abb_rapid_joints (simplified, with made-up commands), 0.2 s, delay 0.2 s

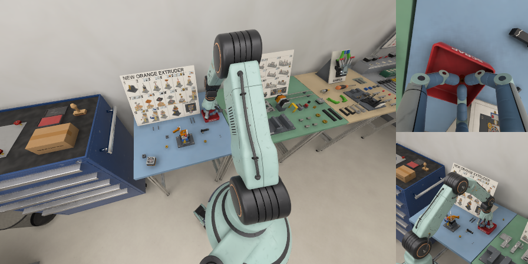R joints 30 41 95 6 38 -96, 451 -274 15, 1 -1 -100, 48 88 0, 12, tips 0 -14 133, 12 7 133, -11 7 132. Torso joints 287. Base. Camera 28 164 678, 45 -36 -82, -63 -77 0
MoveAbsJ [30.1,40.5,94.8,5.7,38.0,-95.5], v10, fine, tool0;
g_MoveTo 11.7;
Set_thumb [0.0,-14.3,133.0];
Set_index [12.1,7.2,133.0];
Set_middle [-11.5,6.5,132.4];
Set_torso [287.1];
Set_base [0.0,0.0,0.0];

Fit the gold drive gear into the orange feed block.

MoveAbsJ [30.2,39.8,94.9,5.6,38.7,-95.5], v30, fine, tool0;
g_MoveTo 12.5;
Set_thumb [0.0,-14.7,133.0];
Set_index [12.4,7.2,132.9];
Set_middle [-12.2,6.9,132.5];
Set_base [-0.1,0.1,0.0];
